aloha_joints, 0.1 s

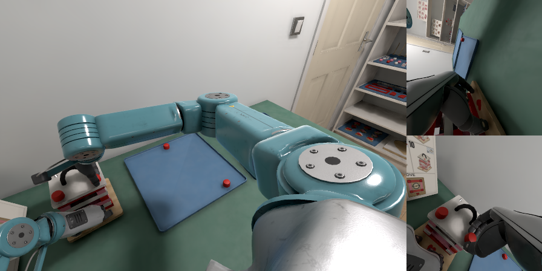R joints 80 44 -76 107 42 -89 81, 558 -225 145, 0 0 -100, 93 -36 0, 21, tips 16 29 124, 24 65 125, 5 65 125. L joints 71 -6 -84 51 91 -38 -81, 540 -167 23, 46 -22 -86, 40 92 -2, 46, tips 10 -5 124, 13 -89 125, 6 -43 73. Torso joints 290. Base. Head -59 37. Camera 119 -73 559, 41 -68 -60, -86 -52 0
[1.248, -0.103, -1.471, 0.885, 1.594, -0.660, -1.422, 0.48, 0.010, -0.005, 0.124, 0.013, -0.089, 0.125, 0.006, -0.043, 0.073, 1.395, 0.772, -1.324, 1.871, 0.725, -1.558, 1.409, 0.22, 0.016, 0.029, 0.124, 0.024, 0.065, 0.125, 0.005, 0.065, 0.125, 0.290, 0.000, 0.000, 0.000, -1.028, 0.649]

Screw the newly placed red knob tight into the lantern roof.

[1.235, -0.115, -1.470, 0.849, 1.604, -0.669, -1.450, 0.47, 0.016, -0.005, 0.124, 0.015, -0.087, 0.126, 0.006, -0.043, 0.072, 1.384, 0.905, -1.317, 1.868, 0.890, -1.191, 0.893, 0.25, 0.016, 0.028, 0.124, 0.024, 0.067, 0.125, 0.005, 0.066, 0.125, 0.290, 0.000, 0.000, 0.000, -1.025, 0.649]
